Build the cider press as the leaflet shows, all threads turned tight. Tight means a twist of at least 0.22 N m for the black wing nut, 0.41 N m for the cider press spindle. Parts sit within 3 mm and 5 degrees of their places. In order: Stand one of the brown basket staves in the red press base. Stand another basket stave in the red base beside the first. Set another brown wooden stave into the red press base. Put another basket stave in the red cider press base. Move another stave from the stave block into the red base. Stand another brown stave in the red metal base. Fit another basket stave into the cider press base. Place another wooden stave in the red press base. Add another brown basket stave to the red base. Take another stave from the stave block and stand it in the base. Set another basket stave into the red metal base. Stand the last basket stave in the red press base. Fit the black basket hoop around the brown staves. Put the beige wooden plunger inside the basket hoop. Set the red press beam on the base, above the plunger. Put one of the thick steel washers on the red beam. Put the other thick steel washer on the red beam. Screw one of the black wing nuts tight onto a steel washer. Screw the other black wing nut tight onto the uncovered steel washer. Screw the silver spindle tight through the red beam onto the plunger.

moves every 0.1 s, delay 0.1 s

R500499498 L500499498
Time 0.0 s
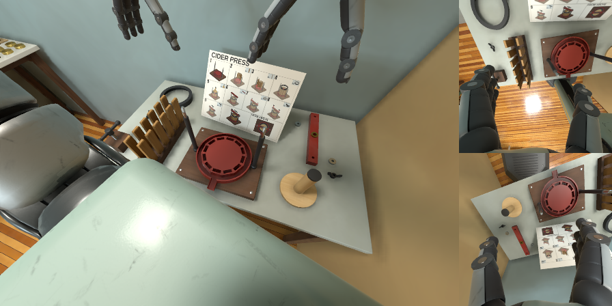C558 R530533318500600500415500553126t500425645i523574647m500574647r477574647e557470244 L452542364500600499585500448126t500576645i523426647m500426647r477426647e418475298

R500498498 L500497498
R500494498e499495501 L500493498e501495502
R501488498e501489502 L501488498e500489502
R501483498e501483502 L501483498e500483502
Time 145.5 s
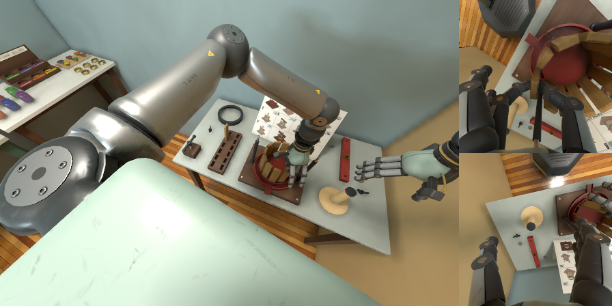C558 R618607291500600500415500553126t500425645i523574647m500574647r477574647e629509221 L565648322500599490490510599005t500512644i523423645m500489646r477422645e499541340

L498507500
L499510500
L499511499
L498511499
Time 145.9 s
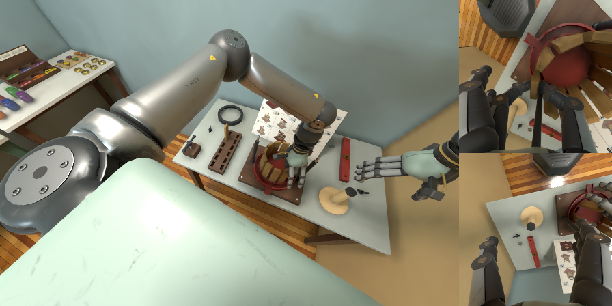C558 R618607291500600500415500553126t500425645i523574647m500574647r477574647e629509221 L565652322500599490490510599005t500512644i523423645m500489646r477422645e500544340

L498509500
L498505500
Lt500477488m500537475
hold
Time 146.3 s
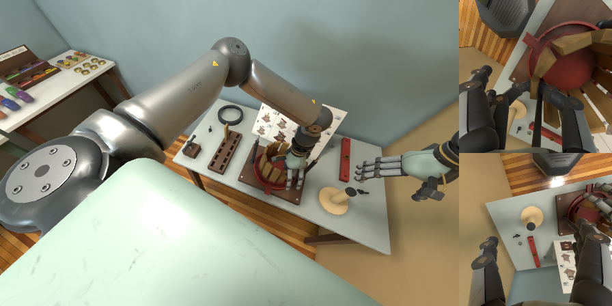C558 R618607291500600500415500553126t500425645i523574647m500574647r477574647e629509221 L565656322500599490490510599005t500512644i523423645m500489646r477422645e500546340

hold
Lt500488495m500521490
L499499499t500499500m500501500
Lt500501500m500499500
hold
L498500500t500501499m500501499
L498499500t500501499i500498499m500500499r500498499
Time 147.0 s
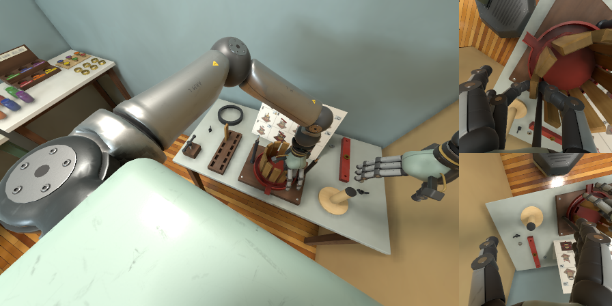C558 R618607291500600500415500553126t500425645i523574647m500574647r477574647e629509221 L565655322500599490490510599010t500513645i523423645m500486647r477422645e500546340

L498498500t500505500i500497499m500496500r500497499
L499494500t500510500i500486493m500492499r500488494
L498481500500497500500i500483491m500493500r500486492
L496467502500494500500t500505500i500484490r500486492
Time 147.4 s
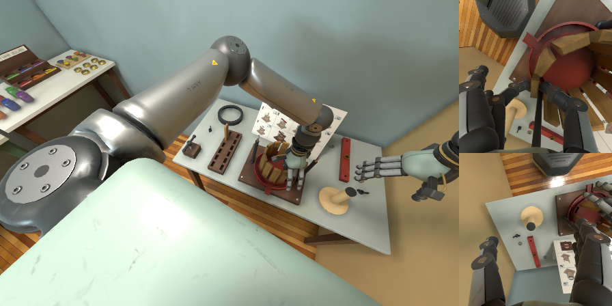C558 R618607291500600500415500553126t500425645i523574647m500574647r477574647e629509221 L565654322500599490490510599020t500519644i523414641m500482646r477415642e500546340

L491454508500490500500t500502501i500489492r500487491
L484447514500487500500r500490492e475471510
L476451523500485500500e466471512
L469459531500484500500i500496496r500496496e462477512
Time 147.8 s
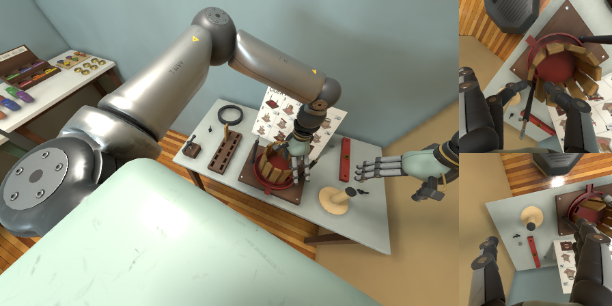C558 R618607291500600500415500553126t500425645i523574647m500574647r477574647e629509221 L560634327502600490474510596026t500523645i523401633m500479646r477401632e492536344

L463470537500484500500e458484512
L459480541500483500500i500497497
L457489543500484500500
L457495545500486500500
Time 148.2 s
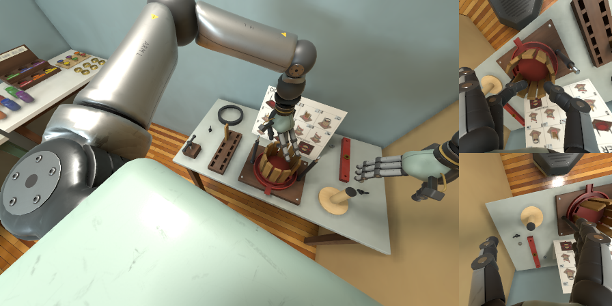C558 R618607291500600500415500553126t500425645i523574647m500574647r477574647e629509221 L545622344505600492450510586026t500523645i523401632m500479646r477401632e473528349

L456501545500487501500
L457504544500488501500e467503503
L457507544500487500500i500496496e469503501
L457509544501486500500
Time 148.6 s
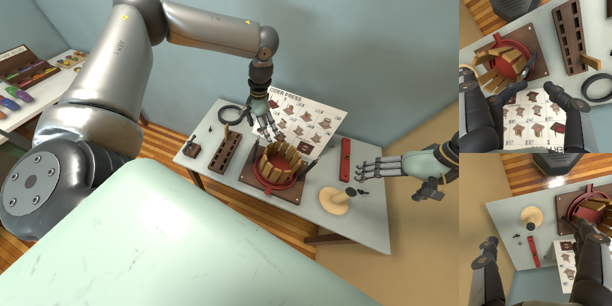C558 R618607291500600500415500553126t500425645i523574647m500574647r477574647e629509221 L526623363506600492435510575026t500523645i523400632m500479646r477401632e455529352

L458513543501486500500
L459516542501485500500
L460523541501485501500
L463529537501486501500
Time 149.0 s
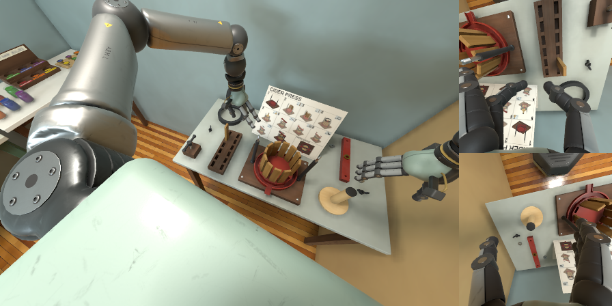C558 R618607291500600500415500553126t500425645i523574647m500574647r477574647e629509221 L509629383508600494420510559026t500523645i523400632m500479646r477401632e443533352

L470537530501487500500
L477542522501489500500e502521503
L488536511501492500500
L496525503501495500500
